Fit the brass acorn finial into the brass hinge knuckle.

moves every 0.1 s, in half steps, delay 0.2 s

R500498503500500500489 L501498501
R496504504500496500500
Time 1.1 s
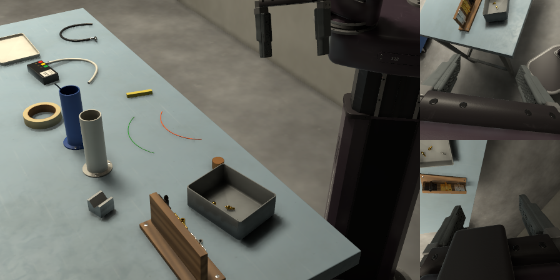C535 R536605463509591460583470452094e571508520 L601639428430567525564543564094e649542447

R490516507500492503489
R484528512502486504500
R475538515502482504489
R471544517502478504500
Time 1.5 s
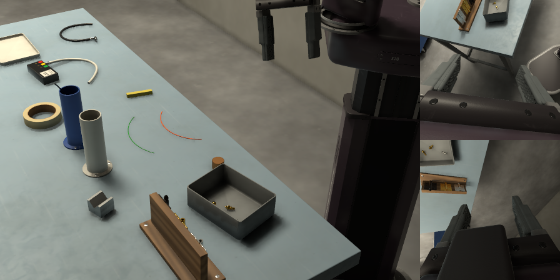C535 R535608464510591460585471455073e569508519 L601639428430567525564543564094e650542447

R471546517500476506489
R472548518502474507500
R471550520502474507490 L502498504
R468554520502472507500
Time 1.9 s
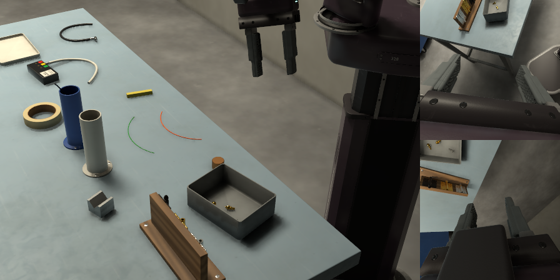C535 R528619467514592463593474473051e556511511 L601639428430567525564543564094e650542447

R468556520500468506500
R468560520499466507500
R465564520499464507500
R467568521500460508500
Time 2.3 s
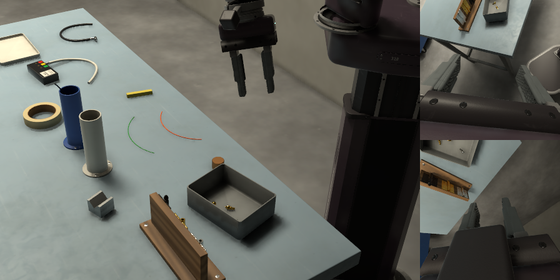C535 R521631471519592467597478495041e541518505 L601639428430567525564543564094e649542447

R467572521499456507500
R467576521496452507500
R467582521496446507500
R470586521496442507500
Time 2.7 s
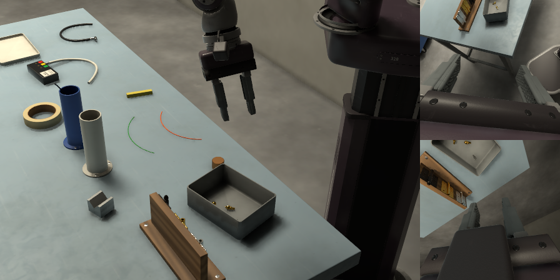C535 R513646475525593472595482526041e525530501 L601639428430567525564543564094e649542447

R471586520495440506500
R475584518490438505500
R484582515489436503500
R491578513489436503500
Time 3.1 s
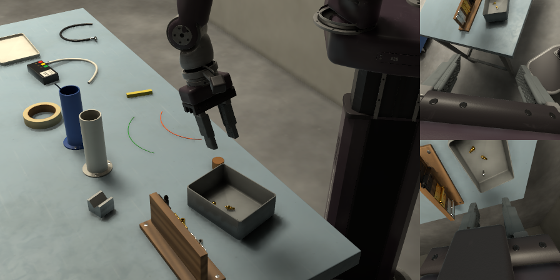C535 R507665479533592480575488565041e511547498 L600639428430567525564543564094e650542447

R496574510489436503500
R502564507489442500500
R506552505490450499500
R507538504490462499500
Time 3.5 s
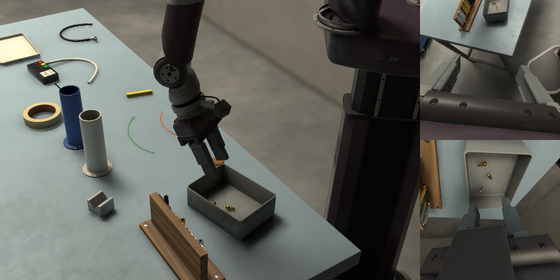C535 R505680481540591487543494590041e506560496 L600639428430567525564543564094e650542447

R506524503493476499500
R506510503497488500500
R503502503499496501500
hold
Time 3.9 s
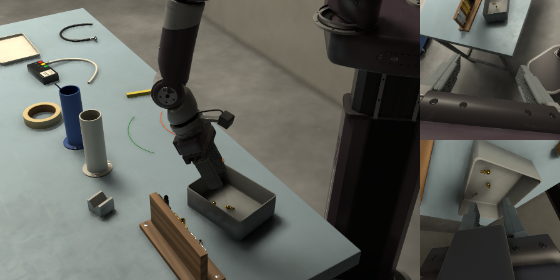C535 R506687481544590492519500598041e503570494 L600639428430567525564543564094e650542447

hold
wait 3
R503496503
hold
R503496503
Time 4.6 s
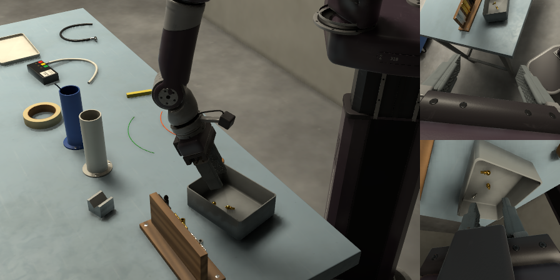C535 R506687481543590492519500598041e503570493 L600639428430567525564543564094e650542447

hold
hold
R515516498500498497480
R529538494500498494500
R538556494498498493500
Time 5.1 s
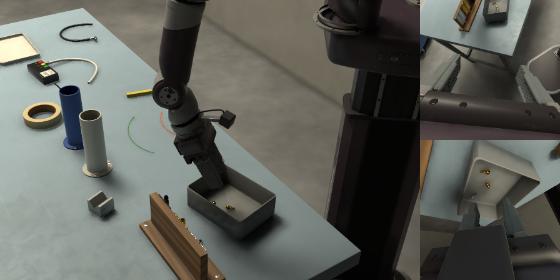C535 R507687482543590492519500598041e503570494 L600639428430567525564543564094e650542447

R536564493498498493500
R528556496497498494500
R517542499
R509526502500500500500
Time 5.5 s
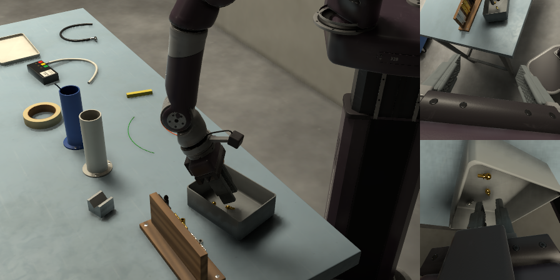C535 R514700480549587492517500599021e503581491 L600639428430567525564543564094e650542447

R506514503500500500500
R503506500
hold
R501498501
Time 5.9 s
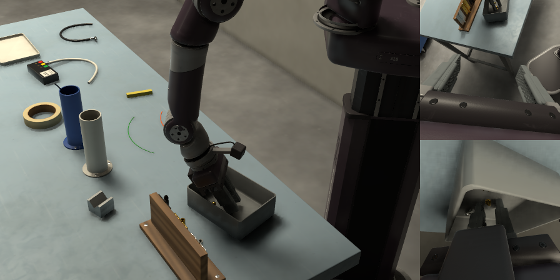C535 R515705480550586492516500599021e503588490 L600639428430567525564543564094e650542447

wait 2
R501500501
hold
R501502501
hold
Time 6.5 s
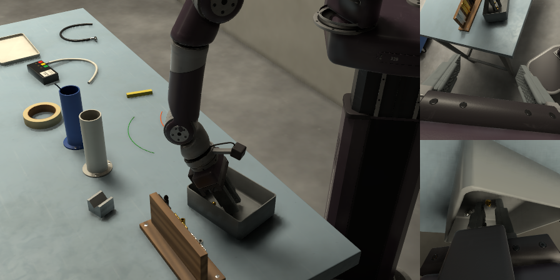C535 R515705480549586492516500599021e503588490 L601639428430567525564543564094e650542447

hold
R500498500
R499496501
R499496501
R501496501
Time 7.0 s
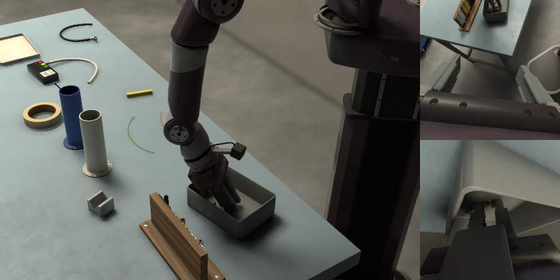C535 R515705479549587492516500599021e503588490 L600640428430567525564543564094e649542447

hold
hold
R501498501500500500480
hold
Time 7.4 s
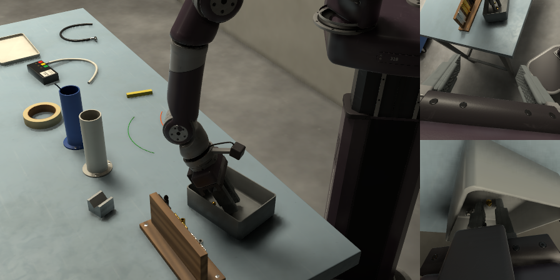C535 R515705479549587492516500599021e503588490 L600639428430567525564543564094e650542447

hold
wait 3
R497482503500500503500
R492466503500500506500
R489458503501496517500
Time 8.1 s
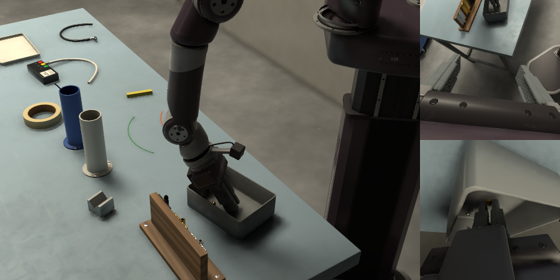C535 R515705479550586492516500599008e503588490 L600639428430567525564543564094e650542447

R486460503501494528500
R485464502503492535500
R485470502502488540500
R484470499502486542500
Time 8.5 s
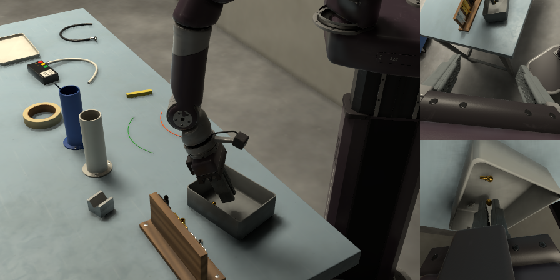C535 R512698480539592493514501599010e505577489 L600639428430567525564543564094e650542447

R483466498500486544500
R484466496500484541500
R487466493499484537500
R487464488499482537500
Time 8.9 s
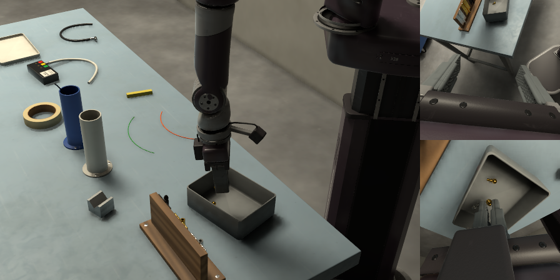C535 R508691479510599497505503600008e513566487 L600639428430567526564543564094e650542447

R484462479496478540500
R482460467493472543500
R481460453491468546500
R482466443488466549500
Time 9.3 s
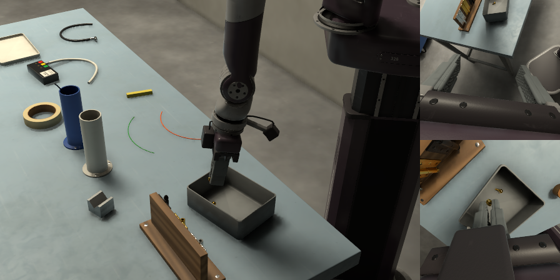C535 R504684477482598495490503599008e527560487 L601639428430567526564543564094e649542447

R480474436485466549500
R476482432482468546500e517532478
R472488430481470545500e502544474 Le500502500
R471498440482476538500e490552475 Le499500499
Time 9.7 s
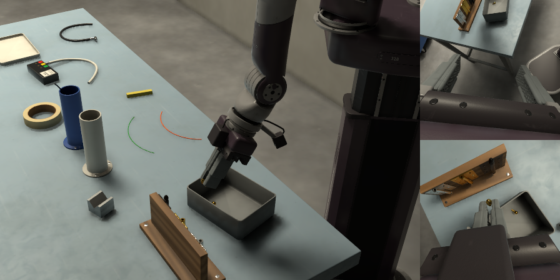C535 R499678465453586481465502594008e538561486 L601639428430567525564543564094e649542447

R471504455483482530500
R479506473487490520500
R488504489492496512500
R496500499497498506500
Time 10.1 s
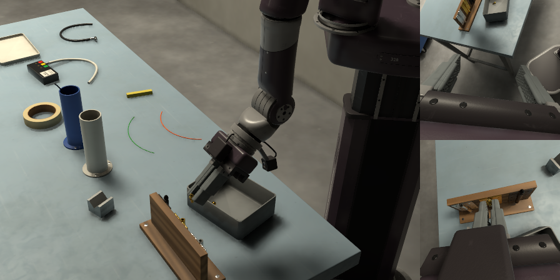C535 R492678452435565460448500585008e536572481 L600639428430567525564543564094e649542447

hold
hold
hold
R496508502501502499500
